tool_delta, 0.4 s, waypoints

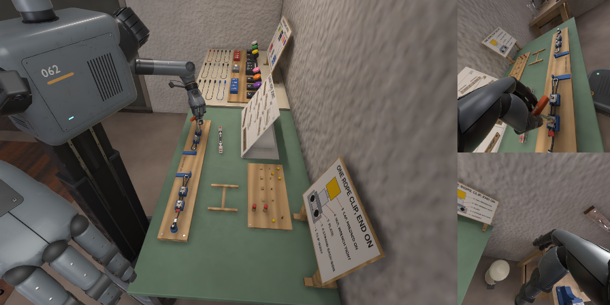R -164 262 107, 0 100 0, 88 0 -47, 96, tips 17 -13 122, 29 106 123, 6 107 125, -18 107 121. L -156 663 984, 1 100 1, -55 0 84, 12, tips 17 -29 124, 25 -62 125, 6 -54 125, -13 -40 67. Base. Camera 794, 1 68 73, 100 -2 0

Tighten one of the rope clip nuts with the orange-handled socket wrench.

R500501500 L500501500500501563488t503469488i499515495m500512493r500500495 B500500500
